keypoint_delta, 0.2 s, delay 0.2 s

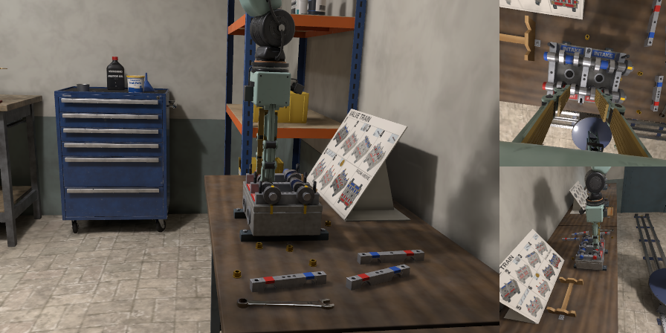R 49 269 1114, 0 100 0, 13 0 -99, 65. Base. Camera 427, 1 23 97, 100 -3 0

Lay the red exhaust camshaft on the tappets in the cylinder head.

R499500500500500511503500489 B500500500
